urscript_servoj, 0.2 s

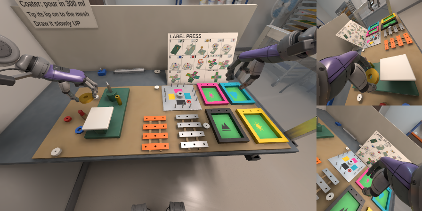R joints 68 65 -12 120 71 -91 21, 480 -301 228, -1 0 -100, 97 25 -1, 39, tips 15 20 124, 24 74 125, 6 73 125, -10 40 66. L joints 105 72 -71 100 109 -66 -39, 497 280 158, 0 0 -100, -47 88 0, 46, tips 14 -15 124, 24 -76 125, 6 -76 126, -10 -43 56. Torso joints 389. Base. Head -2 50. Camera 177 -3 464, 65 -3 -76, -4 -100 0
servoj([1.1947, 1.1334, -0.2124, 2.0922, 1.2470, -1.5822, 0.3585]) # right
rq_move(151) # right
set_thumb([0.015, 0.020, 0.124]) # right
set_index([0.024, 0.074, 0.125]) # right
set_middle([0.006, 0.073, 0.125]) # right
set_ring([-0.010, 0.040, 0.066]) # right
servoj([1.8245, 1.2651, -1.2389, 1.7500, 1.8949, -1.1468, -0.6774]) # left
rq_move(134) # left
set_thumb([0.014, -0.015, 0.124]) # left
set_index([0.024, -0.076, 0.125]) # left
set_middle([0.006, -0.076, 0.126]) # left
set_ring([-0.010, -0.043, 0.056]) # left
set_torso([0.389])
set_base([0.000, 0.000, 0.0000])
set_head([-0.0436, 0.8679])

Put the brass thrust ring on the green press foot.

servoj([1.1929, 1.1341, -0.2109, 2.0920, 1.2481, -1.5809, 0.3582]) # right
set_thumb([0.015, 0.019, 0.124]) # right
set_index([0.024, 0.073, 0.125]) # right
set_middle([0.006, 0.074, 0.125]) # right
set_ring([-0.010, 0.040, 0.067]) # right
servoj([1.8850, 1.1426, -1.2411, 1.6929, 1.7147, -1.1127, -0.3586]) # left
rq_move(174) # left
set_thumb([0.017, -0.046, 0.117]) # left
set_index([0.023, -0.061, 0.122]) # left
set_middle([0.006, -0.062, 0.121]) # left
set_base([0.000, 0.000, 0.0001])
set_head([-0.0446, 0.8678])
